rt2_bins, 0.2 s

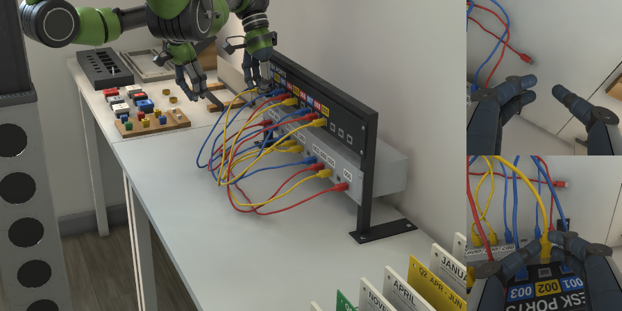R 464 146 1005, 5 15 -99, -5 99 15, 7, tips 0 -12 144, 12 12 146, -12 14 147. L 355 314 946, 18 -26 -95, -26 92 -30, 19, tips 0 18 145, 12 -17 146, -12 -17 147. Base. Camera -114 -1194 1527, 32 84 -43, 93 -37 -3

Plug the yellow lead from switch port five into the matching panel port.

0 129 127 128 128 127 131 255 128 128 128 128 128 128 128 128 128 128 128 128 128 128 128 216 128 128 128 128 128 128 128 128 128 128 128 128
